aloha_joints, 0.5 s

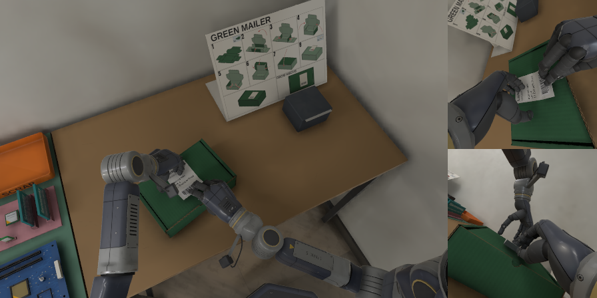R joints 17 5 -52 95 -73 -21 75, 553 16 101, 80 21 -56, 54 14 83, 0, tips 15 39 124, 23 51 125, 6 50 125, -10 43 56, -22 42 51. L joints 15 74 -66 51 80 -74 -37, 621 54 99, -5 12 -99, -40 91 13, 55, tips 15 -11 125, 21 -81 125, 4 -81 125, -12 -82 122, -28 -84 110. Torso joints 538. Base. Camera 268 109 883, 39 -26 -88, -56 -83 -1
[0.266, 1.300, -1.150, 0.889, 1.392, -1.289, -0.650, 0.57, 0.015, -0.011, 0.125, 0.021, -0.081, 0.125, 0.004, -0.081, 0.125, -0.012, -0.082, 0.122, -0.028, -0.084, 0.110, 0.295, 0.089, -0.905, 1.666, -1.275, -0.374, 1.309, 0.00, 0.015, 0.039, 0.124, 0.023, 0.051, 0.125, 0.006, 0.050, 0.125, -0.010, 0.043, 0.056, -0.022, 0.042, 0.051, 0.538, 0.000, 0.000, 0.000]

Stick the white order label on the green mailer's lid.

[0.262, 1.291, -1.154, 0.877, 1.387, -1.285, -0.660, 0.58, 0.015, -0.012, 0.124, 0.021, -0.083, 0.126, 0.004, -0.082, 0.126, -0.012, -0.082, 0.122, -0.028, -0.085, 0.109, 0.294, 0.095, -0.906, 1.663, -1.265, -0.377, 1.304, 0.00, 0.016, 0.050, 0.120, 0.021, 0.044, 0.122, 0.006, 0.045, 0.122, -0.011, 0.043, 0.056, -0.022, 0.042, 0.051, 0.537, 0.000, 0.000, 0.000]
